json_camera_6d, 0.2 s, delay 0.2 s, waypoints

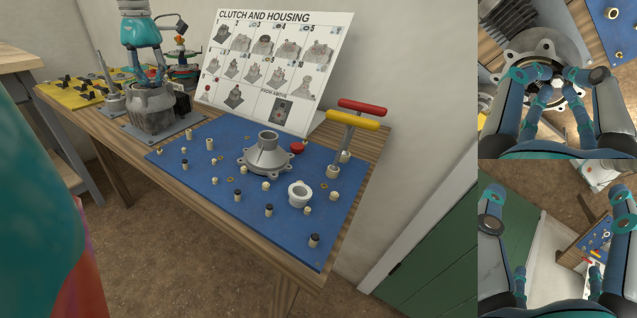R 394 -131 -177, 0 79 61, -68 -45 58, 126, tips 0 -73 123, 72 0 123, 0 72 123, -72 0 123. L -208 -190 503, -1 79 62, 90 27 -34, 20, tips 0 17 123, 17 0 123, 0 -17 123, -17 0 123. Base. Head 47 37. Camera 1090, 0 -79 -61
{"right": {"position": [0.394, -0.131, -0.177], "rotation": [-0.733, 0.413, -0.541, -0.680, -0.446, 0.582], "gripper": 0.126, "thumb": [0.000, -0.073, 0.123], "index": [0.072, 0.000, 0.123], "middle": [0.000, 0.072, 0.123], "ring": [-0.072, 0.000, 0.123]}, "left": {"position": [-0.208, -0.190, 0.503], "rotation": [0.436, -0.552, 0.711, 0.900, 0.275, -0.338], "gripper": 0.020, "thumb": [0.000, 0.017, 0.123], "index": [0.017, 0.000, 0.123], "middle": [0.000, -0.017, 0.123], "ring": [-0.017, 0.000, 0.123]}, "base": [0.000, 0.000, 0.000], "head": [0.823, 0.653]}

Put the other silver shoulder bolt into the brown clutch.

{"right": {"position": [0.394, -0.131, -0.177], "rotation": [-0.733, 0.413, -0.540, -0.680, -0.446, 0.582], "gripper": 0.126, "thumb": [0.000, -0.073, 0.123], "index": [0.072, 0.000, 0.123], "middle": [0.000, 0.072, 0.123], "ring": [-0.072, 0.000, 0.123]}, "left": {"position": [-0.208, -0.190, 0.503], "rotation": [-0.464, -0.548, 0.696, 0.886, -0.278, 0.372], "gripper": 0.019, "thumb": [0.000, 0.017, 0.123], "index": [0.017, 0.000, 0.123], "middle": [0.000, -0.016, 0.123], "ring": [-0.016, 0.000, 0.123]}, "base": [-0.001, 0.000, 0.000], "head": [0.808, 0.642]}
